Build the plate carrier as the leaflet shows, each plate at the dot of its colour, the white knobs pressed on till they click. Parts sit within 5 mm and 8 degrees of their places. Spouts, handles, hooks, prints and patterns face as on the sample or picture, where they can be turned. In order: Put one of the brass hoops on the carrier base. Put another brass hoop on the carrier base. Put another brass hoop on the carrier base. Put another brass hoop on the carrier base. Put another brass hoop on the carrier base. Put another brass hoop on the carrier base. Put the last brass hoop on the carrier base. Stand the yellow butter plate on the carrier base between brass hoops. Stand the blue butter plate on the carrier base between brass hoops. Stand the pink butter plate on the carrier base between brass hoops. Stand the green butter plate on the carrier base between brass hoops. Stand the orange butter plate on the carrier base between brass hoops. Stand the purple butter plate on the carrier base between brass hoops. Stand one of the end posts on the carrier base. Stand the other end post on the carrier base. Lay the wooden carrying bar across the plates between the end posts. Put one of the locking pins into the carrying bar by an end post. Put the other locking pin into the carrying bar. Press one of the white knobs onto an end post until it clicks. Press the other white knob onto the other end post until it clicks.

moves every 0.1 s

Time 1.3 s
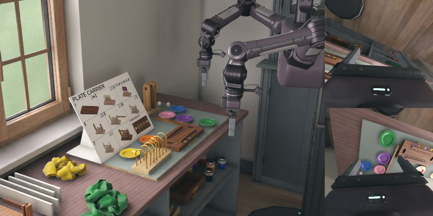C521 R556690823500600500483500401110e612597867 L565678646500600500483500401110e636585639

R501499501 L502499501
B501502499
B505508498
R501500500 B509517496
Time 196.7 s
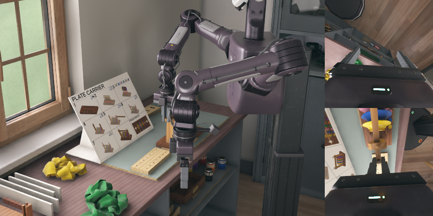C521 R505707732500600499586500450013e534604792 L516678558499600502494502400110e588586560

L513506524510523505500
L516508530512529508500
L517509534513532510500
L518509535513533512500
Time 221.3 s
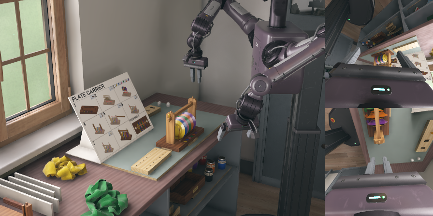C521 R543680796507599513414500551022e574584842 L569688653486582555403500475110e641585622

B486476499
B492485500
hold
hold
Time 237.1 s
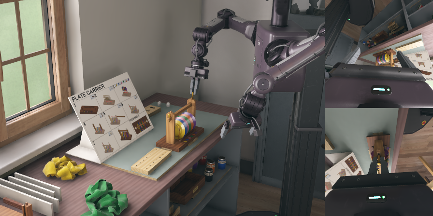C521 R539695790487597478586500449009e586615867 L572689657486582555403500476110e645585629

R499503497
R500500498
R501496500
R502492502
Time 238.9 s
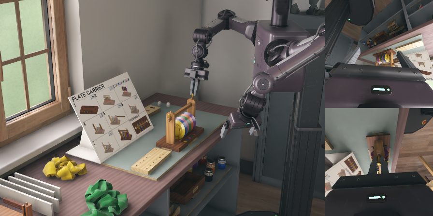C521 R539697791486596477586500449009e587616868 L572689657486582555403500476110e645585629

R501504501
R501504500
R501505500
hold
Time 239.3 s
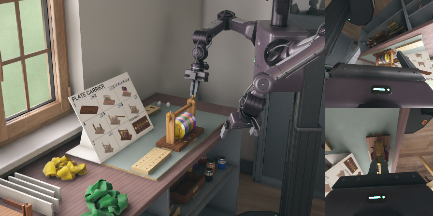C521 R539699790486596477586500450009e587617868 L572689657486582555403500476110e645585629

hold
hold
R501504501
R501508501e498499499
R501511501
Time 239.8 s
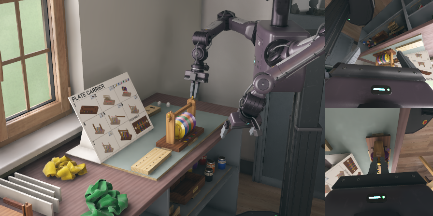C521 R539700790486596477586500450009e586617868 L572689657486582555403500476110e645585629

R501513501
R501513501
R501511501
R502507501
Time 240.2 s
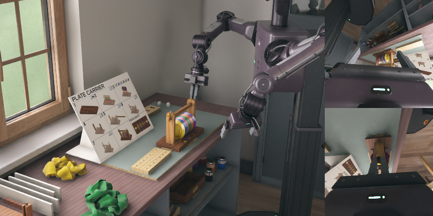C521 R539704790486596476586500450009e586618868 L572689657486582555403500476110e645585629

hold
hold
R502503501
R502500501501500499513
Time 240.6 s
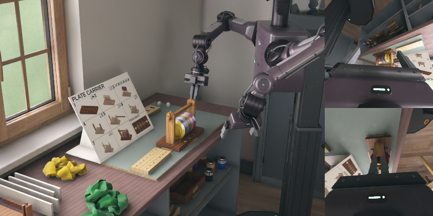C521 R539704790486596476586500449009e586618868 L572689657486582555403500476110e645585629

R502499501
hold
hold
hold
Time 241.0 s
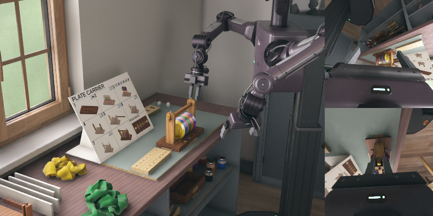C521 R539704791486596477586500449022e586618867 L572689657486582555403500476110e645585629

hold
hold
hold
R501493502
R501486504500501500521
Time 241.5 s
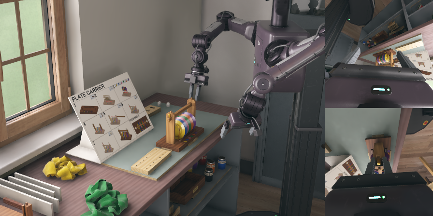C521 R539702791486596477586500450022e586618868 L572689657486582555403500476110e645585629

R499483510500503499500
R495486518500506499500
R488495529501510498500
R483505538501514497500
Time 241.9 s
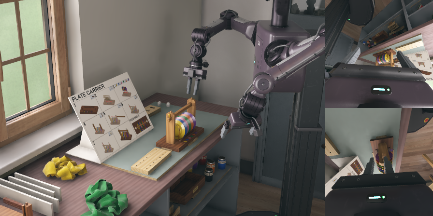C521 R536697798486597479581499442034e591617870 L572689657486582555403500476110e645585629

R480514544501516497500
R478519546501518498500e507503503
R478520546501518498500
R478520546502518498500
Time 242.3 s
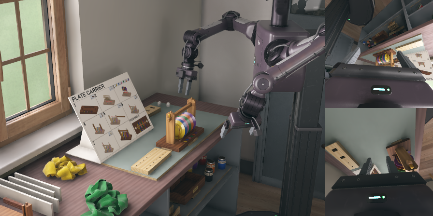C521 R526705818485598484563496422043e594618872 L572689657486582555403500476110e645585629

R479521546502518498500
R479520546502518499500
R478520546501518499500
R478520546501518499500e488503496
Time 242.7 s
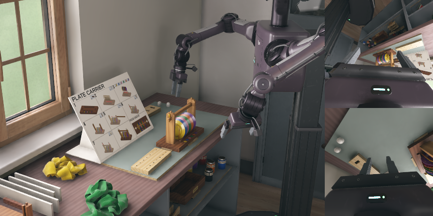C521 R517714839485598490539497408043e592621871 L572689657486582555403500476110e645585629

R478519546501518500500e486503494
R477519546502518500500e483507491
R478520545502519500500e480509489
R478520544501519500500e477510486
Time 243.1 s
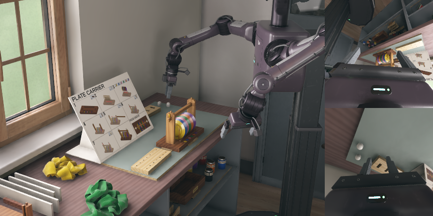C521 R506724860484599496511498401043e585624867 L572689657486582555403500476110e645585629

R479520544501517501500
R481520541501516501500
R485517532501513501500
R489514522501509501500
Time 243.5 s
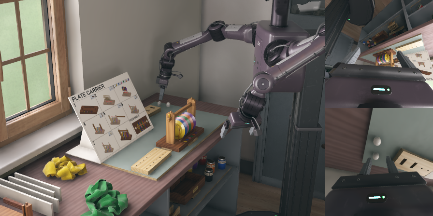C521 R498733878483599501487499401043e575630860 L572689657486582555403500475110e645585630

R495508511501505501500
R499501503
hold
R501499500500500500500
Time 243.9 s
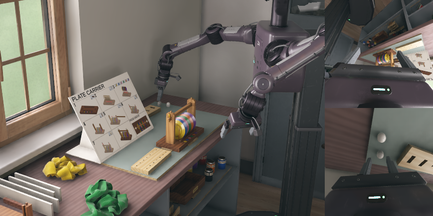C521 R496735881483598503483500401043e573633858 L572689657486582555403500476110e646585630

hold
hold
hold
hold
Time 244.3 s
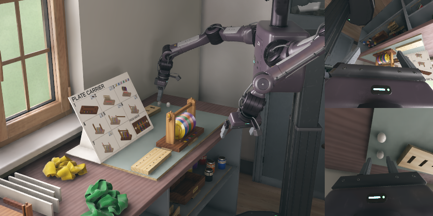C521 R496735881483599502483499401043e572633857 L572689657486582555403500476110e645585630

R502498499
hold
hold
R501499499
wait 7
R502501499
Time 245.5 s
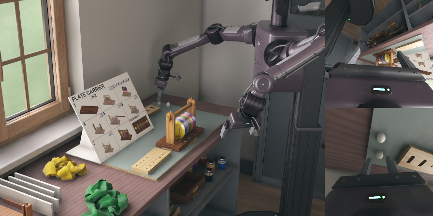C521 R496735880483599502483499401043e573633857 L572689657486582555403500476110e645585630

R501504498
R501509497
R501513497
R502514498
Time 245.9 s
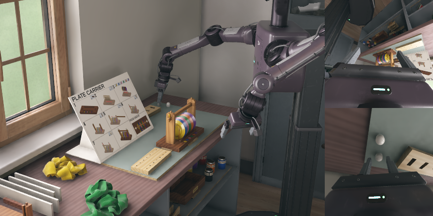C521 R496739879483599502483499401043e572635856 L572689657486582555403500476110e645585630

R501511499
R501506500
hold
hold
R502499499500500500469
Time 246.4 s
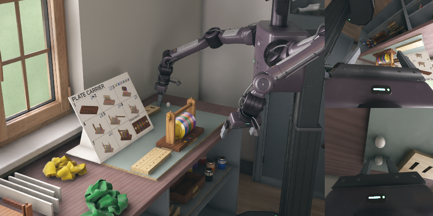C521 R496742879483599502483499401043e571637855 L572689657486582555403500476110e645585630

hold
hold
R501499500
hold
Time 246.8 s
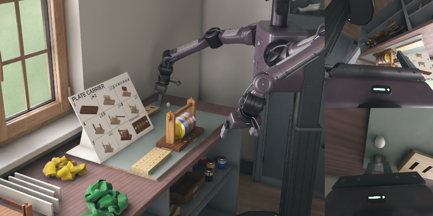C521 R496742879483599502483499401022e571637855 L572689657486582555403500476110e645585630

hold
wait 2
R501494499
R502489496500499500500
R503484488500497500500
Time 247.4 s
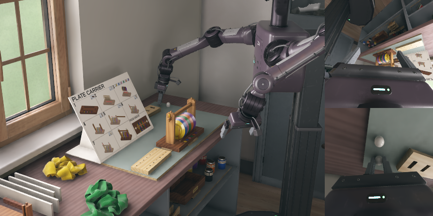C521 R496740879483599502484500401022e572636856 L572689657486582555403500476110e645585630

R504481478500494500500
R505480466500492499500e506483508
R505481457500489499500e504483505
R506481452500488499500
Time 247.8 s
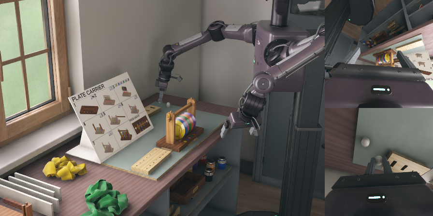C521 R498732865484599501496500400022e576629860 L572689657486582555403500476110e645585629

R507482451500488499500
R507482450500487499500
R506482451500487499500
R506482451500488499500
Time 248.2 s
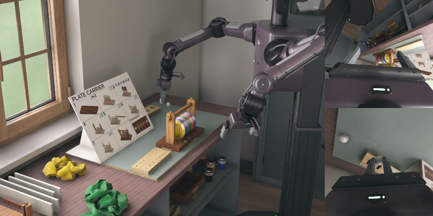C521 R500724843485599498515500401022e576625861 L572689657486582555403500476110e645585629

R506482450500488500500e491490493
R507482450499487500500
R507482451499487499500
R507482451500488499500
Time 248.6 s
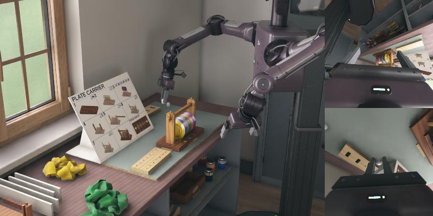C521 R502716820486599495534500406022e572621858 L572689657486582555403500476110e645585629

R506482451500488500500
R506483452499488500500e483491481
R507482452499487500500
R507482451499487500500
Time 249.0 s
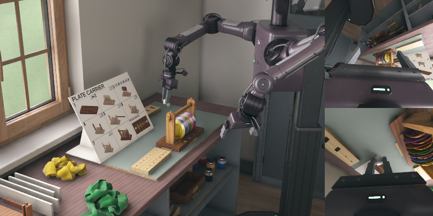C521 R504708798487599492552500414022e566617851 L572689657486582555403500476110e645584629

R507483451500488500500
R506482451500488500500
R507482451499487500500e484491473
R506482452499487501500e485490471
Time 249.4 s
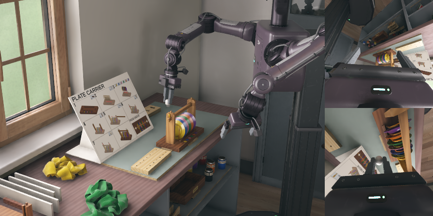C521 R507701776489599489567499426022e558614840 L572689657486582555403500476110e645585629

R507482452499488501500e486490469
R506481452499488501500
R507482452499488500500e489487465
R506485456499489501500e492483465
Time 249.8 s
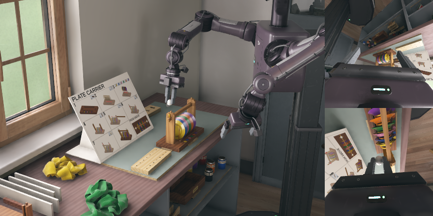C521 R509693754491599486580499440022e552609826 L572689657486582555403500476110e645585629

R505490463499490501500e494488469
R504497475499493500500
R503504486499496500500
R502507495
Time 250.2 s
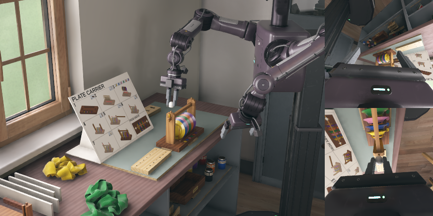C521 R510692741492598485586499449022e550607816 L572689657486582555403500476110e645585629

R501507500
R501504501
hold
hold
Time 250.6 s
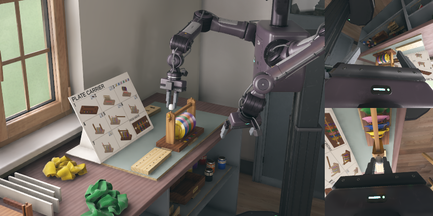C521 R510694741492598484586499449022e550608815 L572689657486582555403500476110e645585629

hold
hold
R501500502
R501500503
hold
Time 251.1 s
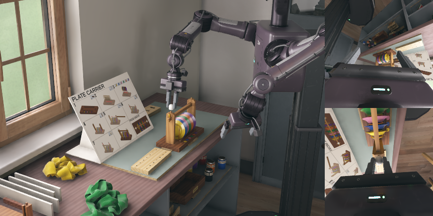C521 R510694741492598484586499449022e550608816 L572689657486582555403500476110e645585629

hold
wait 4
R501500501501500501500
R500501500
R500503500
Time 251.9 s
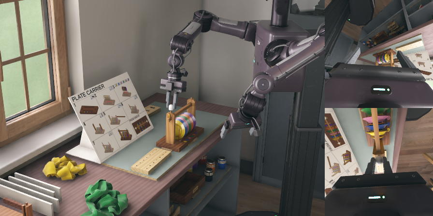C521 R510695741491599485586500449022e550608815 L572689657486582555403500476110e645585629

R501504500
R501505500
R501506501
R501507501
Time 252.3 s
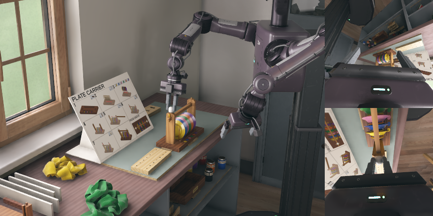C521 R510697741491599485586500449022e549609815 L572689657486582555403500476110e645585629

R500507501
R501507500
R501510501
R502510502
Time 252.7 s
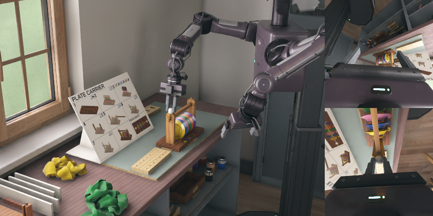C521 R509698740490598485586501449022e549610814 L572689657486582555403500476110e645585629

hold
hold
R502510504
R502509504
R502505503
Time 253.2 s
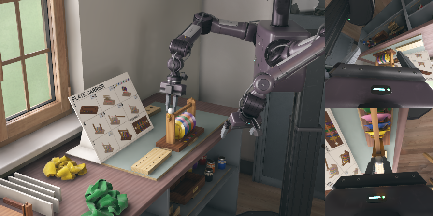C521 R509698740490598484586500449022e549611815 L572689657486582555403500476110e645585629

R502501502502499499516
R501500502
R502500502501500500500
hold
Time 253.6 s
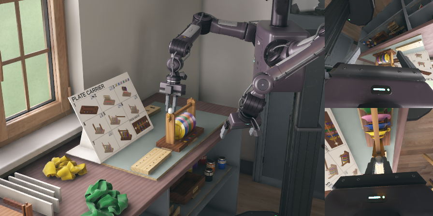C521 R509698740492599485587500450022e549610814 L571689657486582555403500476110e645585629

hold
hold
hold
hold
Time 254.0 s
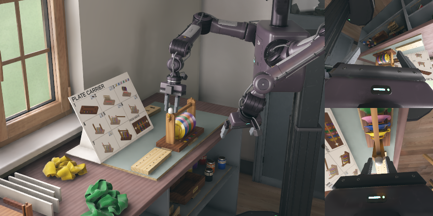C521 R510698741491599486586500450038e549610814 L572689657486582555403500476110e645585629

R501492502
R501484504500501500506
R501480512500503500500e504487508
R501481521500505499500
